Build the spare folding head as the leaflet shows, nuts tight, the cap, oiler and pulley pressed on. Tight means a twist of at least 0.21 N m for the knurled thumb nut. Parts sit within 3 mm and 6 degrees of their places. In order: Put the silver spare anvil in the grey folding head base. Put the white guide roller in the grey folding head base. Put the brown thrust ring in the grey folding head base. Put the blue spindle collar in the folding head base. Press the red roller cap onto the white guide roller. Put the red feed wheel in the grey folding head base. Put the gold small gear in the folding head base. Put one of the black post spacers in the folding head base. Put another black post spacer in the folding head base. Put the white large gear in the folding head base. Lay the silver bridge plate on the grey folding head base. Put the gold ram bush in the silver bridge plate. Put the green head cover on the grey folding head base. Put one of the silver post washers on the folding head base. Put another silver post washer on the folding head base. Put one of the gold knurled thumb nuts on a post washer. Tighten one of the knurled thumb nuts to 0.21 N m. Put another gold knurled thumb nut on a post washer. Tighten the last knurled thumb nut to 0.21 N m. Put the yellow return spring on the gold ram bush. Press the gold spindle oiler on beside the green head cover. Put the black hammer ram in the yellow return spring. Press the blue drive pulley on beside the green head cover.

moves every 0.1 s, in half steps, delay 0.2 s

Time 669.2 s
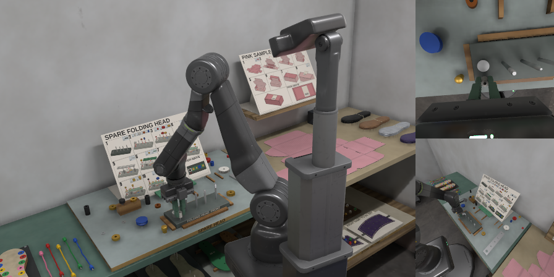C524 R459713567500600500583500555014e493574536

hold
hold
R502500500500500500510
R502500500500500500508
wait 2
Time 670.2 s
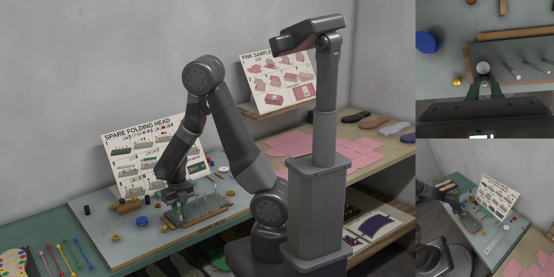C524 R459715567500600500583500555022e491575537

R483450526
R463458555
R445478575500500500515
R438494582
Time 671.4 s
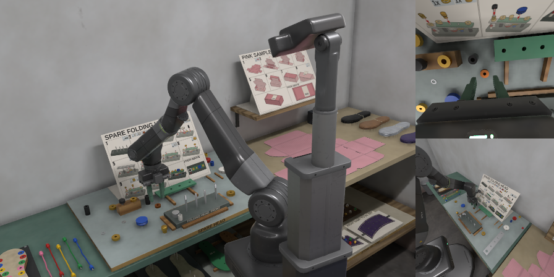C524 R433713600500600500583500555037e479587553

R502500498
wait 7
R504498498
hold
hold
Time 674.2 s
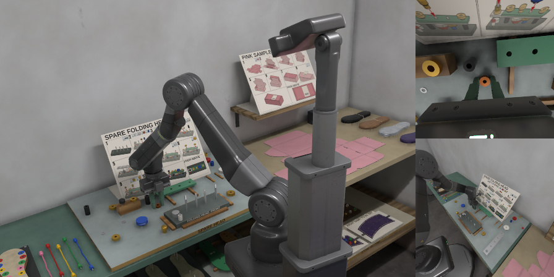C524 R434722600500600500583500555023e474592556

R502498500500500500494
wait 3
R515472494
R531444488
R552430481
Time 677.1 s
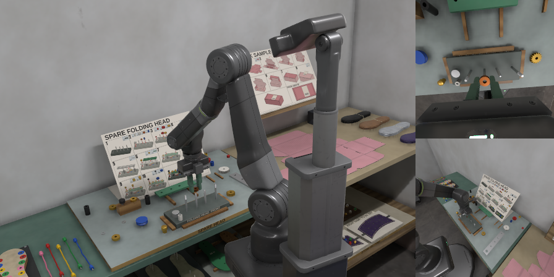C524 R473698587500600500583500555022e510569539

R502514498
R502532498
R502548498
R502558498
R502558500
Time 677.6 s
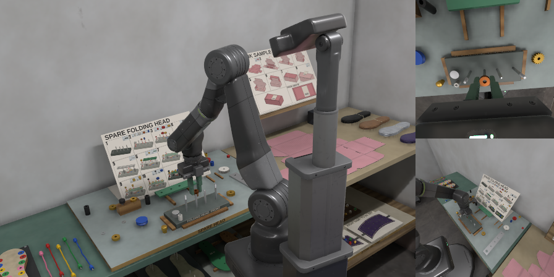C524 R473702587500600500583500555022e507570541

R500550500
R502532500
R502516500
R502506498
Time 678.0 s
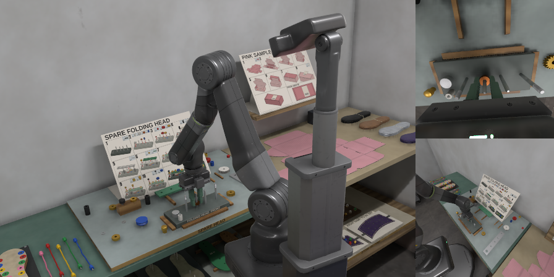C524 R473714587500600500583500555021e498575548

hold
hold
hold
R502500500500500500510
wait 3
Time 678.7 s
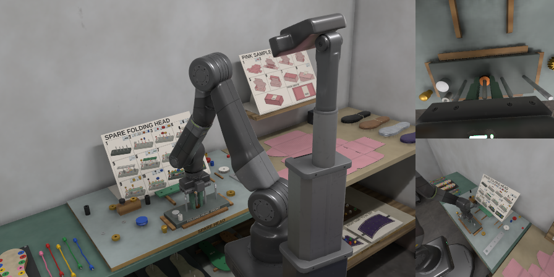C524 R473716587500600500583500556021e496576549

hold
hold
R499488504500496500500
R491464511502492502500
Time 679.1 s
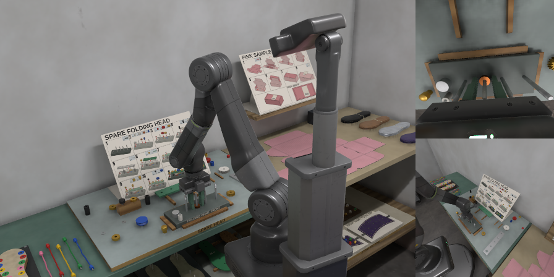C524 R473716587500600500583500556031e496576549

R488450534504486503500
R486454566504478503500
R493466590504472503500
R506476600504470503500
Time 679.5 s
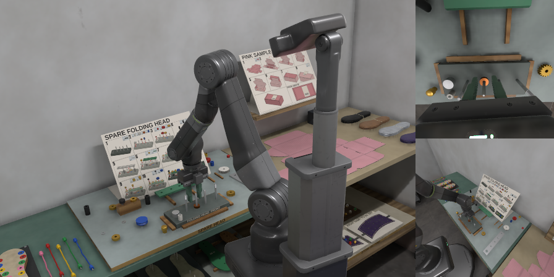C524 R471709592498600502578500562031e500574547

R519484600505468505500
R527490599505466505500
R530490599507466505500
R530492595505466507500
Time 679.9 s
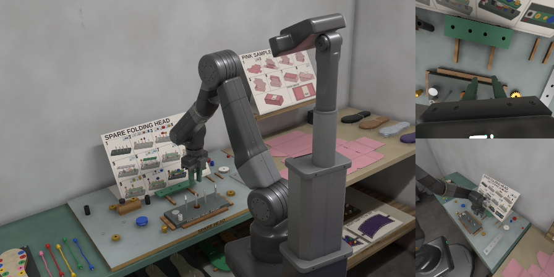C524 R473704614494600504561501579031e503576556

R528494593505464507500
R528496593505464507500
R530496593505466507500
R530496593503466508500
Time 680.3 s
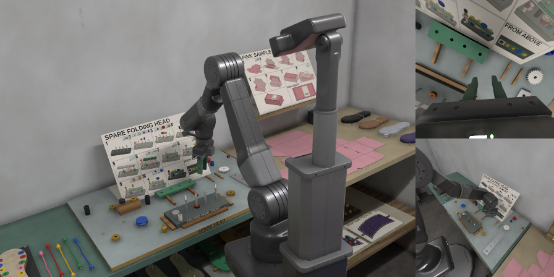C524 R479703636488599504538501593031e506580567

R528498593503464508500
R526500596503466508500
R526502596503468506500
R524508596501468506500
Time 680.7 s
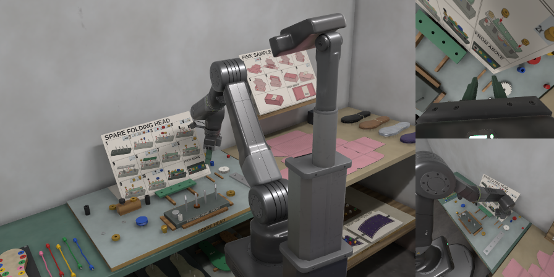C524 R485703658481598502512500599031e510588581

R519516588501470506500
R514524577501476506500
R507524554501482506500
R500524528500490504500
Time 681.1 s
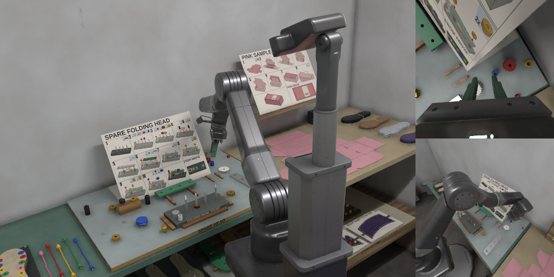C524 R489705678476597497488500599031e512601597

R497516510502494500500
R498508500502498500500
R500502498
R500500498500500500500
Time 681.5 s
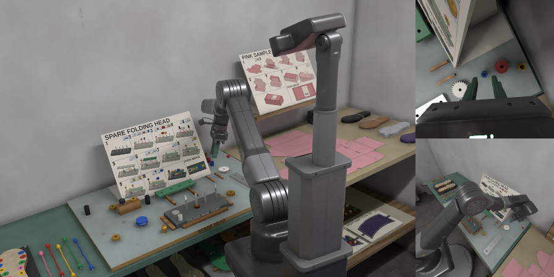C524 R489710684475597495480500598031e512611604

hold
hold
hold
hold
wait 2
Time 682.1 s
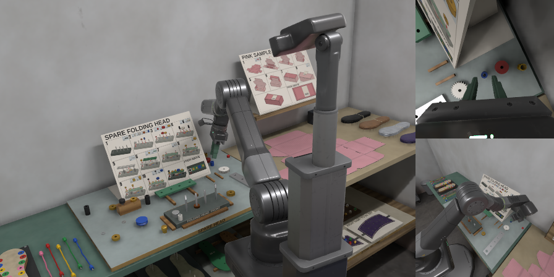C524 R489711684475597495480500598031e512611605

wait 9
R493518495
R489536493
R487544496
R489540495
R491530495
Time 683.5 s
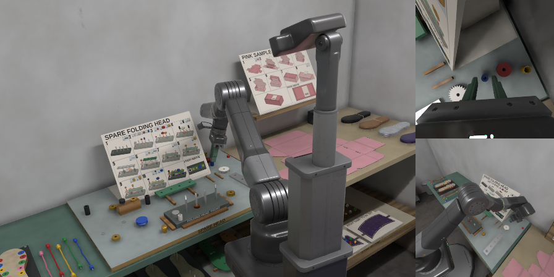C524 R488716684475597495480500598031e511613605

R496514497
R498506498
R500502498500500500480
hold
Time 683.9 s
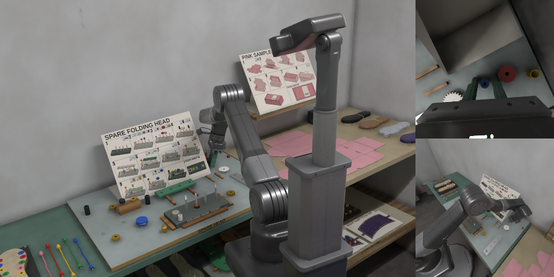C524 R486721684475597495480500598031e510616607

hold
hold
hold
hold
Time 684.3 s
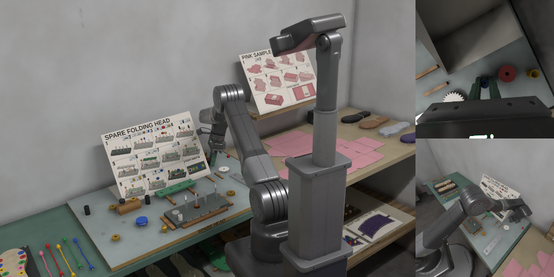C524 R486721684475597495480500598016e510616607

R500502498500500500494
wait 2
R502478484
R506454467
R506442439
R505446413
R502452399
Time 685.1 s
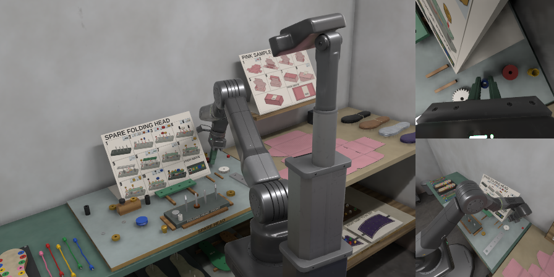C524 R487715679475597495480500598016e510611604

R497460398
R495466398
R493468396
R493468394
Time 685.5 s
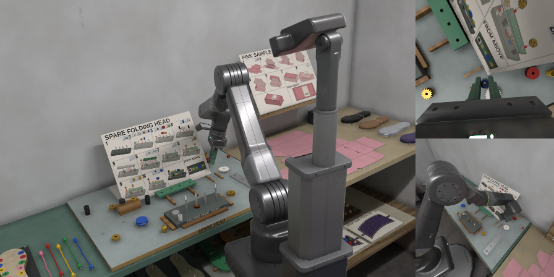C524 R487706657475597495481500598016e512593589

R491470394
R491474394
R489476395
R487476395
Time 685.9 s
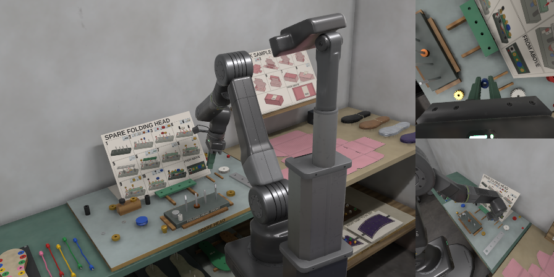C524 R486699634475597495480500598016e514580572

R487480393
R487484393
R487490397
R487502413
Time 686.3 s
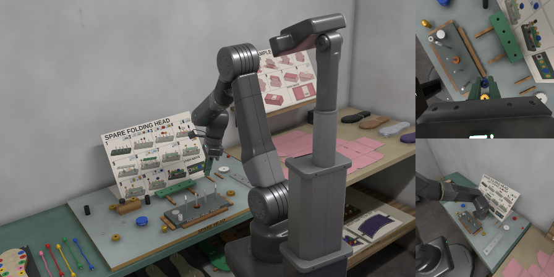C524 R483695610475597495481500598016e517571554

R490512435
R495516462
R500516484
R500510496
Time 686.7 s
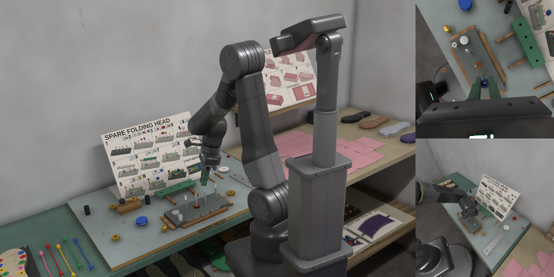C524 R480696593475597495480500598016e519567542

hold
hold
hold
hold
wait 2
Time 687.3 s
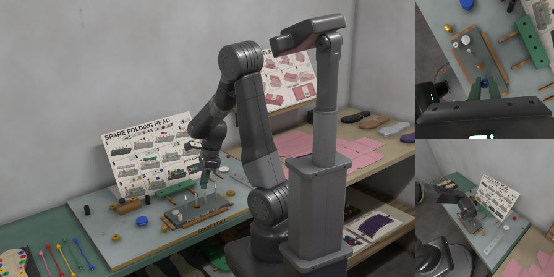C524 R480698592475597495480500598016e518568542

hold
R502500500
hold
R502500500
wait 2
R500514500
R500532500
R500548500
R502558500
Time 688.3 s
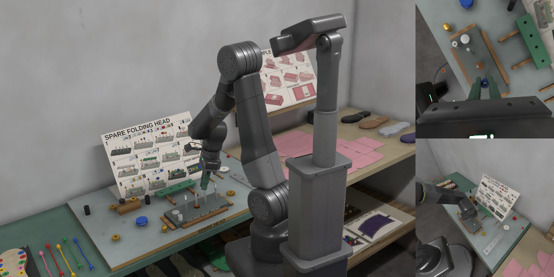C524 R480700592475597495480500598016e517568543

R502558500
R502550500
R502534498
R502518498
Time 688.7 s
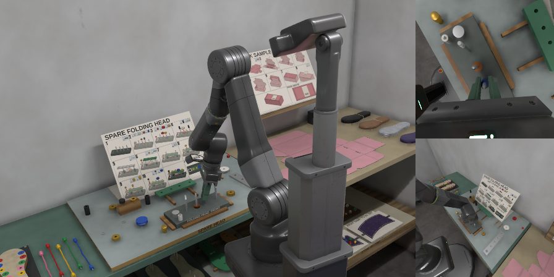C524 R480712592475597495480500598016e510572553

hold
hold
R502502498500500500510
R502502498500500500509
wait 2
